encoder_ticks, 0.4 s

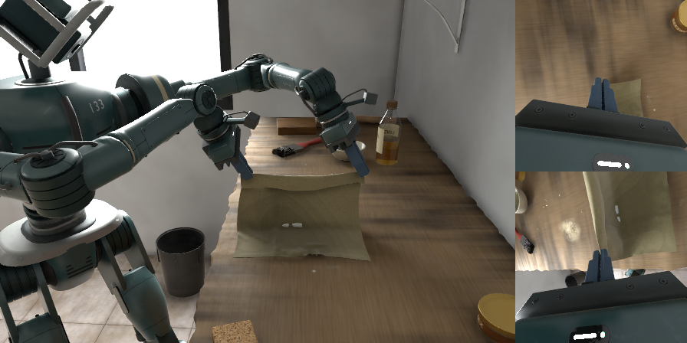R joints 90 -20 -79 83 -103 72 63, 307 291 1031, 9 51 -86, 67 -66 -33, 2. L joints -43 99 50 107 -105 73 49, 486 472 1033, 48 20 -85, 39 -92 0, 2. Torso joints 371. Camera 960 -298 1417, -66 63 -40, 70 72 -2
3074,1824,1153,2998,871,2873,2761,2,1556,3180,2620,3260,856,2880,2606,2,371

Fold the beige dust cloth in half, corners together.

3073,1824,1153,2998,871,2872,2761,0,1556,3180,2620,3260,856,2880,2607,0,371
